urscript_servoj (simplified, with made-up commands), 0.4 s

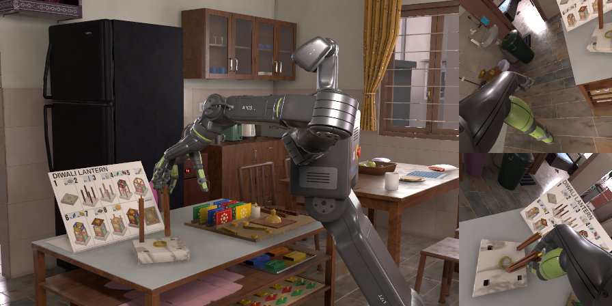R joints 103 16 -108 92 63 -63 80, 554 6 225, 1 1 -100, 99 12 2, 3, tips 15 34 124, 16 59 125, 7 44 63, -10 43 56, -22 42 51. L joints 57 119 -46 135 95 -55 26, 314 400 326, 1 0 -100, -100 0 -1, 96, tips 15 12 123, 21 -106 124, 4 -106 125, -13 -107 122, -28 -104 102. Torso joints 451. Base. Camera -229 1595 574, 33 -94 -12, -94 -33 1
right: servoj([1.7897, 0.2831, -1.8918, 1.6092, 1.1011, -1.1004, 1.4011])
right: rq_move(248)
right: set_thumb([0.015, 0.034, 0.124])
right: set_index([0.016, 0.059, 0.125])
right: set_middle([0.007, 0.044, 0.063])
right: set_ring([-0.010, 0.043, 0.056])
right: set_little([-0.022, 0.042, 0.051])
left: servoj([0.9995, 2.0849, -0.8065, 2.3545, 1.6658, -0.9536, 0.4611])
left: rq_move(0)
left: set_thumb([0.015, 0.012, 0.123])
left: set_index([0.021, -0.106, 0.124])
left: set_middle([0.004, -0.106, 0.125])
left: set_ring([-0.013, -0.107, 0.122])
left: set_little([-0.028, -0.104, 0.102])
set_torso([0.451])
set_base([0.000, 0.000, 0.0000])

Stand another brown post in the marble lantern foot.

right: servoj([1.6923, 0.1320, -1.8137, 1.2822, 1.3178, -0.8295, 0.7478])
right: rq_move(255)
right: set_thumb([0.017, 0.048, 0.119])
right: set_index([0.018, 0.044, 0.120])
right: set_middle([0.007, 0.044, 0.064])
right: set_little([-0.021, 0.041, 0.052])
left: servoj([0.9995, 2.0857, -0.8070, 2.3566, 1.6651, -0.9527, 0.4628])
